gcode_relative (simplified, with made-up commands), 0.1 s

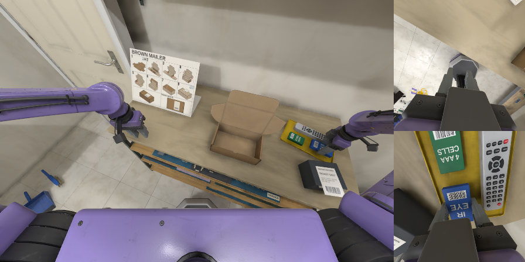R 410 -630 887, 0 0 -100, 81 -59 0, 54. L 403 226 1031, 5 -9 -99, -1 -100 9, 30. Base. Head 0 57. Camera 120 -1 1495, 54 0 -84, 0 -100 0

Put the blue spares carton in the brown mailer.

T1 G91 G1 X-1.5 Y6.9 Z20.3 A0.0 B0.0 C0.0 S51.5
